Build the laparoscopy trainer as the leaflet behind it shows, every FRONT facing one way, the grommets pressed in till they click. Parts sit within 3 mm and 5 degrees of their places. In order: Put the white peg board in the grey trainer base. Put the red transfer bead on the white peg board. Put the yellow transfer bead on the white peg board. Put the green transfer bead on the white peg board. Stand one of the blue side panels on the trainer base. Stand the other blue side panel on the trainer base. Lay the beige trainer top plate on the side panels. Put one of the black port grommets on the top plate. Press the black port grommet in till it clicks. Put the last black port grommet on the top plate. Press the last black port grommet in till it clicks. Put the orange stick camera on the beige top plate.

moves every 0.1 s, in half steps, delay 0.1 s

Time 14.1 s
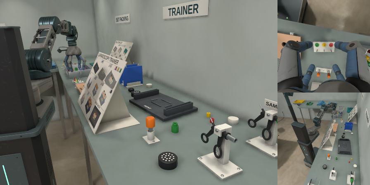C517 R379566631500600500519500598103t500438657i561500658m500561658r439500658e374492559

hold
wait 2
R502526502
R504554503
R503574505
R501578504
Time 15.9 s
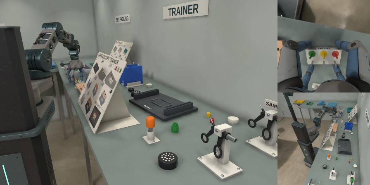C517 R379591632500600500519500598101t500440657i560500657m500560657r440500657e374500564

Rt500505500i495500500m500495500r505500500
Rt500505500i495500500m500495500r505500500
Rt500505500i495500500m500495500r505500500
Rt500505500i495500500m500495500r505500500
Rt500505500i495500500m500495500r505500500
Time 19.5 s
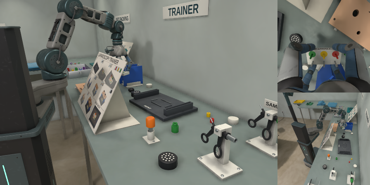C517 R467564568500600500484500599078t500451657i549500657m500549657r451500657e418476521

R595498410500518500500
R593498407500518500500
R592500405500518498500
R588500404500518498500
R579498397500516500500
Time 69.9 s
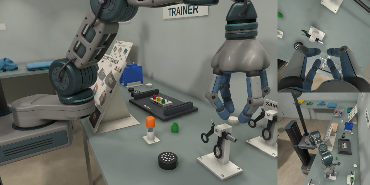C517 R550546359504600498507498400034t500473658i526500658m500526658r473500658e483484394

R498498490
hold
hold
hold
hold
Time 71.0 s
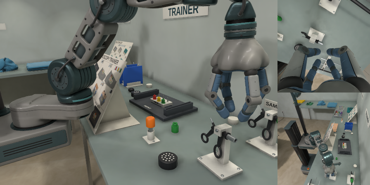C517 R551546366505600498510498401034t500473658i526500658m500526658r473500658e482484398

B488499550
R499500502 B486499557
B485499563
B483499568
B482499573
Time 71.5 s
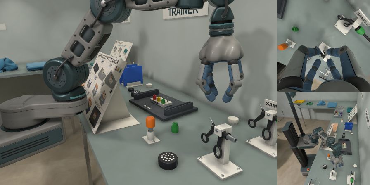C517 R551546399505600499532498405034t500473658i526500658m500526658r473500658e477484414

R499498501 B481499577
B481498580
B481498581
B481498581
B480498578
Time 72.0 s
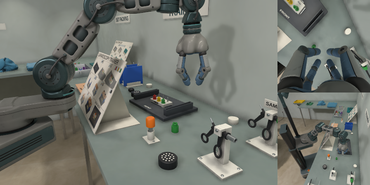C517 R542546438505600501556498417034t500473658i526500658m500526658r473500658e468484431

B481498577
B482498573
B483499569
B484499563
R501500498 B486499558
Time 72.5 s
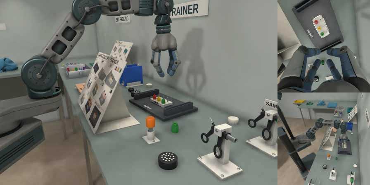C517 R519546476505600502578498438034t500473658i526500658m500526658r473500658e449484448

B488499552
B490499543
B492499534
R502500498 B494499525
B496499517
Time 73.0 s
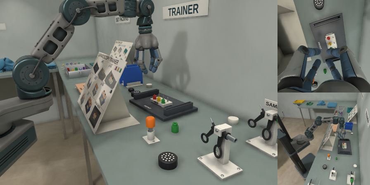C517 R504546492504600503587498451034t500473658i526500658m500526658r473500658e439484454

R502500498
R502500498
hold
hold
hold
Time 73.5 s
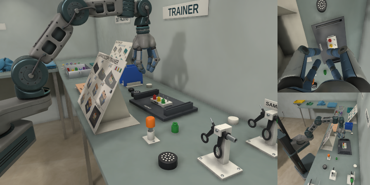C517 R503546493504600503588498452034t500473658i526500658m500526658r473500658e438484454

hold
B505500501
B515500504
B526500508
B537501513
B546501518
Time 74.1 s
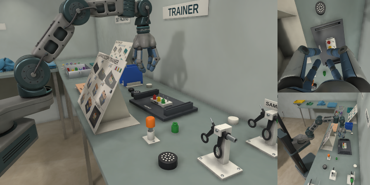C517 R504546501504600503588498452034t500473658i526500658m500526658r473500658e438484465

B554501518
B560502518
B564502519
B566502518
B566502517
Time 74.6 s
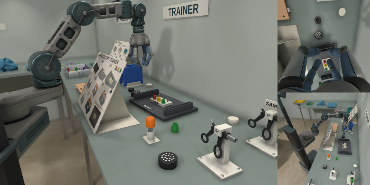C517 R498546536504600503590498457034t500473658i526500658m500526658r473500658e435484494

B563502516
B558502514
B552502511
B545501509
B535501506
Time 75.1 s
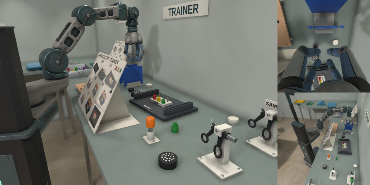C517 R488546580504600503593498463034t500473658i526500658m500526658r473500658e428484536

B524501504
B513501502
hold
hold
hold
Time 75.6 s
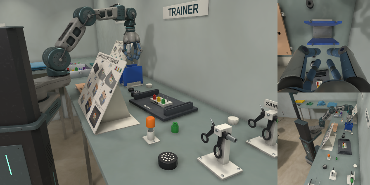C517 R486546590504600503593498464034t500473658i526500658m500526658r473500658e427484543

hold
hold
B500500500 E492499
E469497
E436494
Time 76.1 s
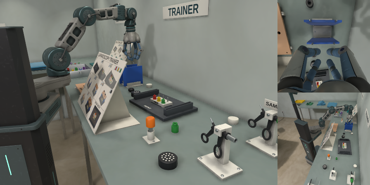C517 R486546590504600503593498464034t500473658i526500658m500526658r473500658e427484543

E404490
E381488
E372487
E380488
E404490
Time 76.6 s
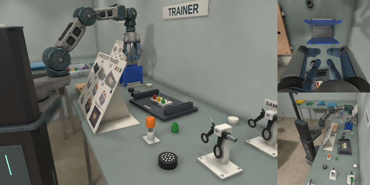C517 R486546590504600503593498464034t500473658i526500658m500526658r473500658e427484543

E440494
hold
hold
hold
hold
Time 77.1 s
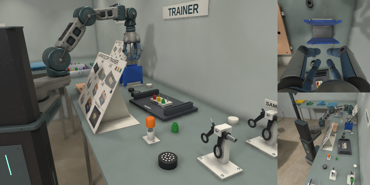C517 R486546590504600503593498464034t500473658i526500658m500526658r473500658e427484543

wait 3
R499498501
hold
hold
R497500500
hold
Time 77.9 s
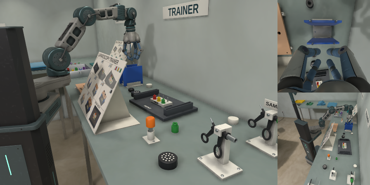C517 R486546590504600503593498464034t500473658i526500658m500526658r473500658e427484543

hold
hold
R497518514499498501500
R492536528496498504500
R489554534494498506500
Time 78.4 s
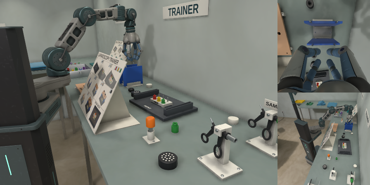C517 R485550592502600502594499465034t500473658i526500658m500526658r473500658e428486545

R490560530496500504500
R494556517
R497546508
R499536501500500500500
R499528499
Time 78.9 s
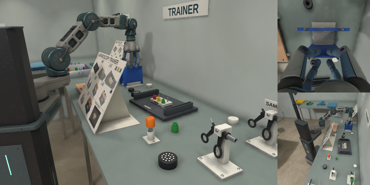C517 R484563597500600500594500465034t500473658i526500658m500526658r473500658e429490549

R499516499
R500506500
hold
hold
Rt500506500i494500500m500495500r505500500
hold
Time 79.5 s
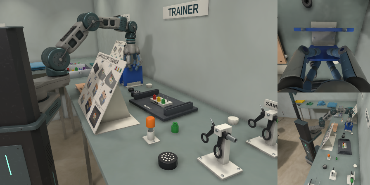C517 R484565597500600500594500465032t500475658i525500658m500526658r474500658e429490550

Rt500506500m500495500r505500500
Rt500506500i494500500m500495500r505500500
Rt500506500i494500500m500495500r505500500
Rt500506500i494500500m500495500r505500500
Ri494500500m500494500r506500500
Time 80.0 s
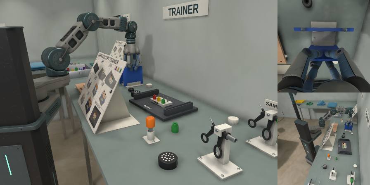C517 R484565597500600500594500465016t500484658i517500658m500519658r481500658e429490550

Rt500505497i492500496m500492496r508500496
Rt500514491i479500487m500479487r521500487
Rt500522485i468500476m500468477r532500477
Rt500523485i466500474m500466475r534500475
Ri467500476r533500477
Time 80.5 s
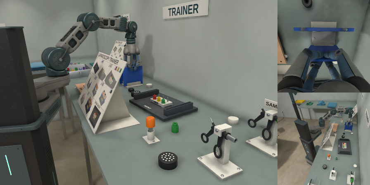C517 R484565597500600500594500465009t500487656i513500657m500516657r485500656e430491550

Rt500521487i468500476m500467477
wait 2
R500470500
R501442493500498500500
R508434455500486500500
R515444414500472500500
R522460381500462500500
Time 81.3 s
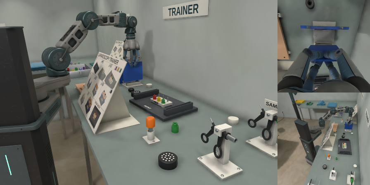C517 R485555591500600500596500471009t500487656i513500657m500516657r485500656e428485543

R523474371500458500500
R522484370499458501500
R523484368497458500500
R525484367497458500500
R528484370499462501500
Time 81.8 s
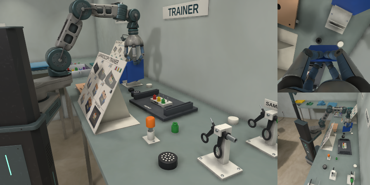C517 R490549558501600500600499508009t500487656i513500657m500516657r485500656e425474525

R543488377499476501500
R560492382499494501500
R574496391499510501500
R584498395500520500500
R587500398499524499500
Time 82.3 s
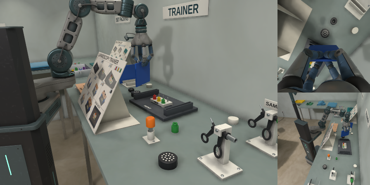C517 R504547527500600500598500518009t500487656i513500657m500516657r485500656e436476511

R586500396499524499500
R577500394500524497500
R567500387501524493500
R559500381501524490500
R555498380500522489500
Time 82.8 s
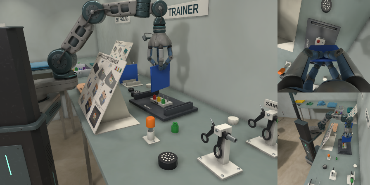C517 R524547498502600500600498496009t500487656i513500657m500516657r485500656e451484497

R555498380497522489500
R552500385497522489500
R541500408499518490500
R528498435499512490500
R515498467
